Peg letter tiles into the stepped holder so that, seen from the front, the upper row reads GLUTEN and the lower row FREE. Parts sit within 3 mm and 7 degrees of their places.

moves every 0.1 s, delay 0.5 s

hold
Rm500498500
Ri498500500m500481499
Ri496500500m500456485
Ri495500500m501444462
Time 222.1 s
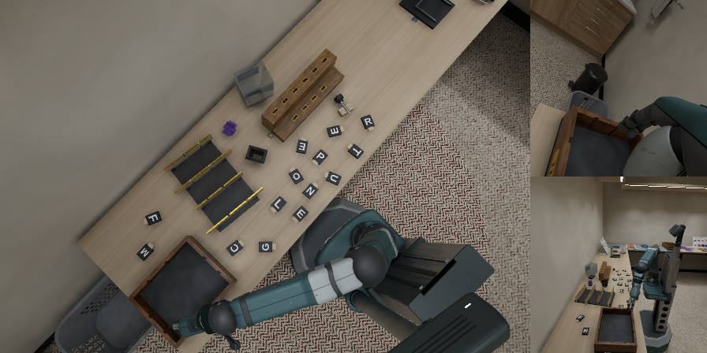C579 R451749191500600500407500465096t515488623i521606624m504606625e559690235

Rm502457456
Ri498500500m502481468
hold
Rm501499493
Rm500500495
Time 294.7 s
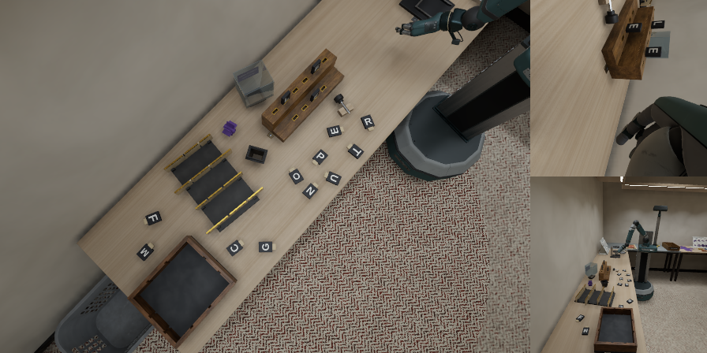C579 R634772450472571565408499461039t515510624i515584625m506544574e704650419

B544503573
B542503569
B538503564
B533502555
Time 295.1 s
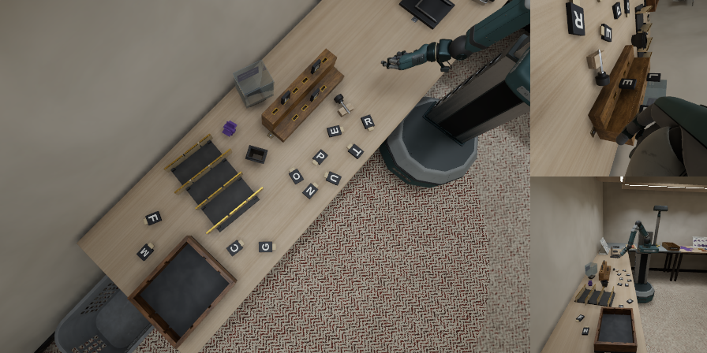C579 R617772411460571558417499444039t515510624i515584625m506544574e692650394

B526502543
B519501532
R500500501 B512501519
B506501505
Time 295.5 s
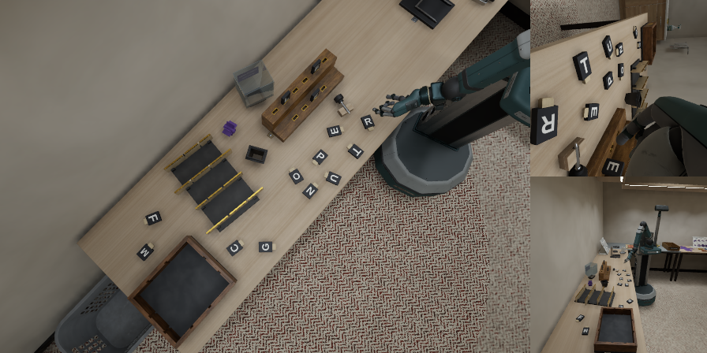C579 R608772365448571548431499427039t515510624i515584625m506544574e685650365

R500500501 B509501490
B520500474
R499500499 B533499457
B543498443
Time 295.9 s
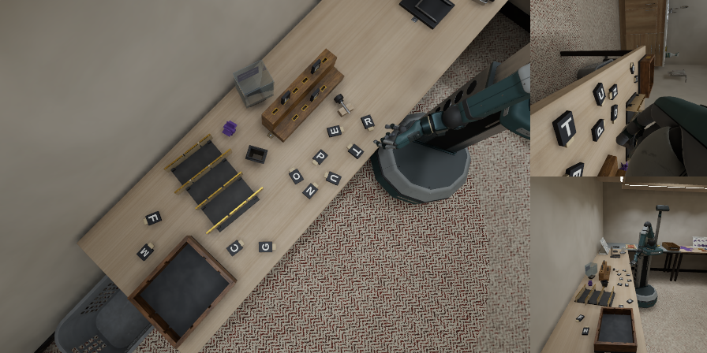C579 R607772343444571543439499421039t515510624i515584625m506544574e683650350

R499500501 B550497435
B555497430
B556497428
R500501500 B554497430
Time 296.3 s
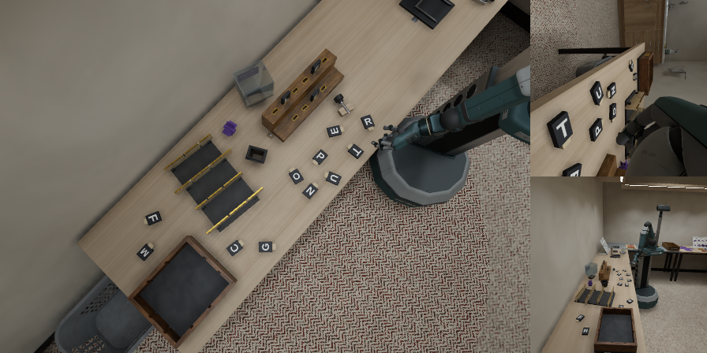C579 R603772344446571546434499425039t515510624i515584625m506544574e679650347

R500500501500500500500 B548497437
B539498448
B528498462
B516499479
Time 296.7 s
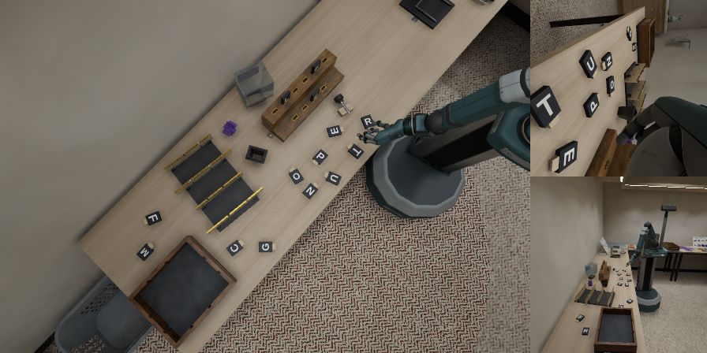C579 R590772351457571556420499440039t515510624i515584625m506544574e666650338

R501500500
hold
hold
hold
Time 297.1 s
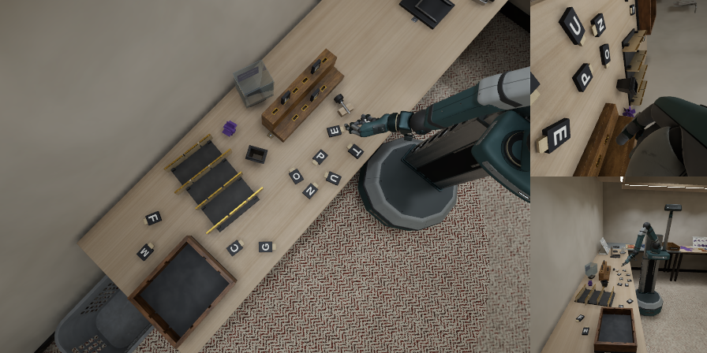C579 R582772359466571562412500453039t515510624i515584625m506544574e655650335

hold
hold
hold
R504503501
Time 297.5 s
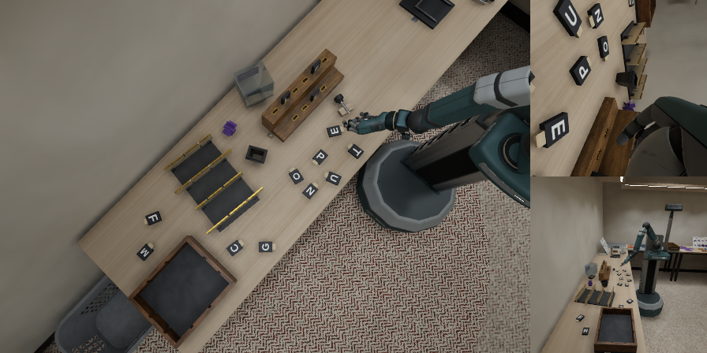C579 R582772360467571563411499454039t515510624i515584625m506544574e654650334

R509507503500501500500
R517513506500502500500
R524519509500504500500
R531524510500505499500
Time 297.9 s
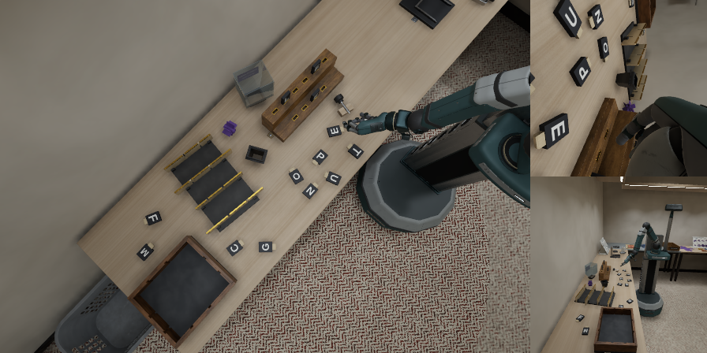C579 R582772359467571562411499454039t515510624i515584625m506544574e654650334

R535527511500505499500
R533526509500505500500
R527521507500504500500
R519515505500503499500
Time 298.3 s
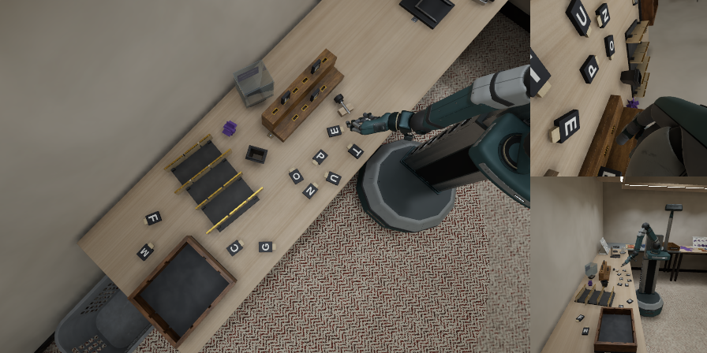C579 R588778362469571564410499457039t515510624i515584625m506544574e651653337

R512509504
R506504502500501500500
hold
hold
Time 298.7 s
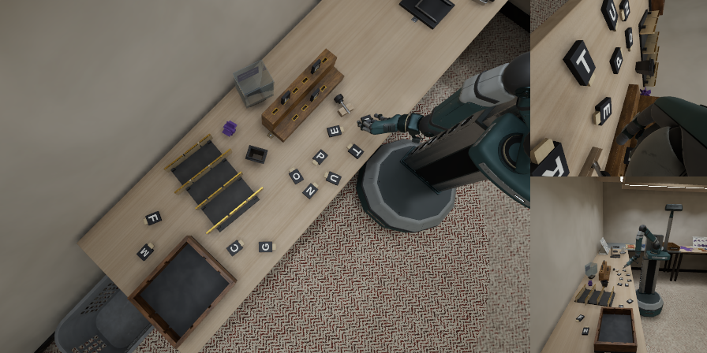C579 R602788366474571565407500463039t515510624i515584625m506544574e646660343

R500500500
R500501500t500502500i500499500
R500505502t501506500i501495500
R499510504500501500500t500503500i500497500
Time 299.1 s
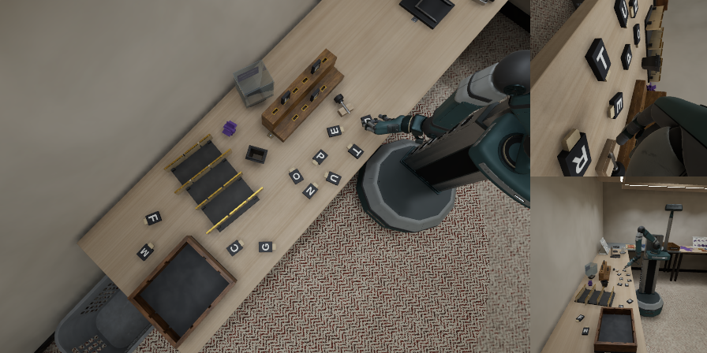C579 R605791366475571566406500465039t515510624i515584625m506544574e644662345

R498515506t501505500i501495500
R497519506500501500500t500499500i499500500
R498517505t500499500i500501500
R499514502t500504500i500495500
R500510501500500500500t500510500i500491500
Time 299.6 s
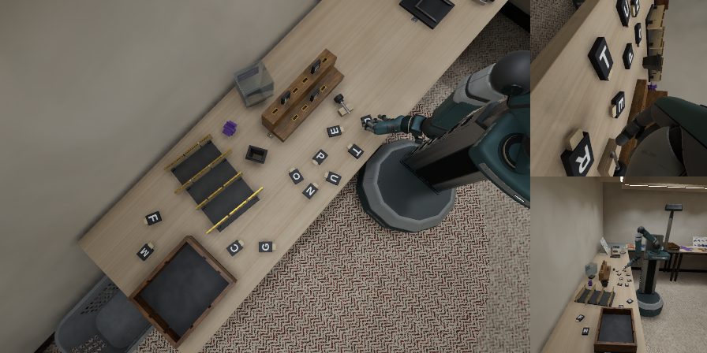C579 R605793367476571566406500465033t515514624i515580625m506544574e643664346

R500506500t500504500i500496500
Rt500512498i501488498m500500498
Rt501502500i501496500m500500501
Rt502512498i502486498m500500498
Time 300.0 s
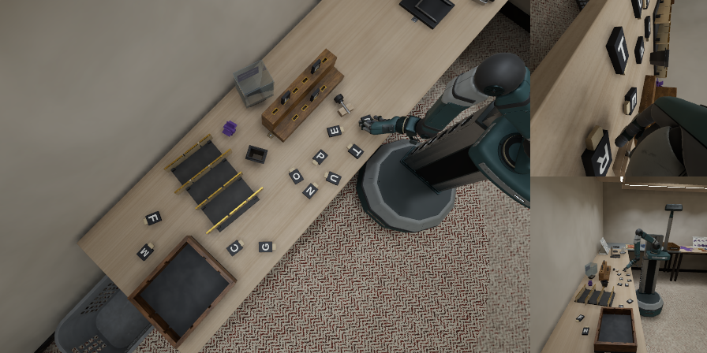C579 R605800369476571566406500466032t515514624i515579625m506544574e639672349

Rt502520495i503479494m500500497
R500501500t502518496i502482495m500500498
R500501501497502499500t500505499i500495499m500500501
R500500501493504498500t500499500i500501500
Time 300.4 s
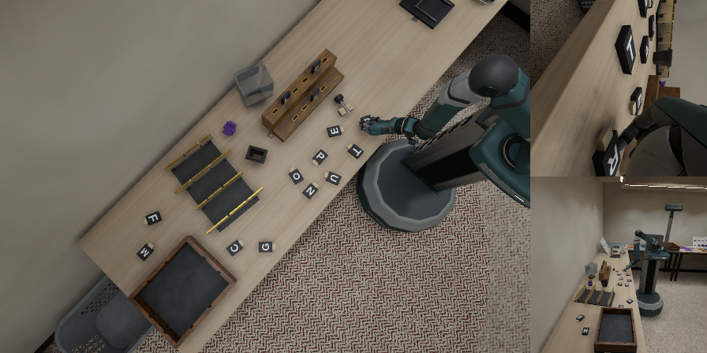C579 R604802369476571566406500466022t515521624i515572625m506544573e638673349

R499499502488508497500m500500502
R498499503483512496500
R497499503481515496500t501501500
R497499504480517497500m500500501
R498499504481519499500t502506500i501496500m499500500
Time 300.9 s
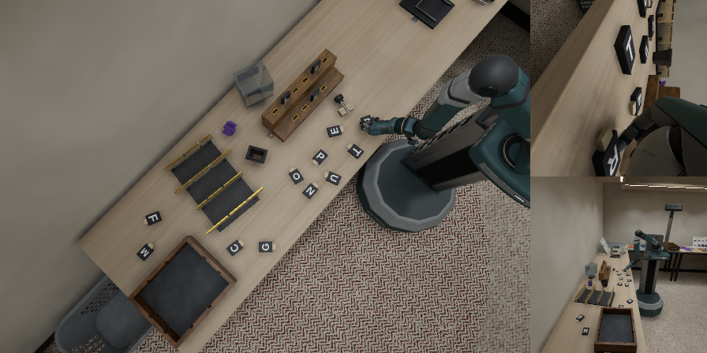C579 R604802369478573565405500468021t514521624i515572625m507543572e639672349

R499500504481520500500t502508499i501494499m500500497
R500500504482521501500
R500501504483522502500m500500497
R500501505484522504500t502505500i500495500m500500497
